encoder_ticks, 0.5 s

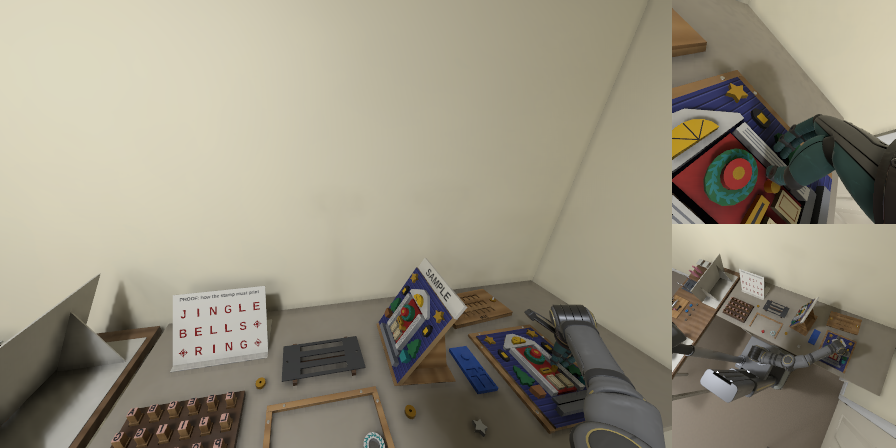R joints -93 -73 -106 51 -90 69 54, 349 -551 33, 2 12 -99, 4 -99 -12, 19, tips 13 23 104, 20 55 105, 6 55 105. Torso joints 414. Base. Camera 31 142 642, 91 -15 -39, -17 -99 0
989,1219,843,2626,1023,2833,2665,19,13,23,104,20,55,105,6,55,105,414,0,0,2048

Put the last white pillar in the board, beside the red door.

982,1243,859,2604,1041,2860,2636,20,13,24,104,20,55,105,6,56,105,414,0,0,2048
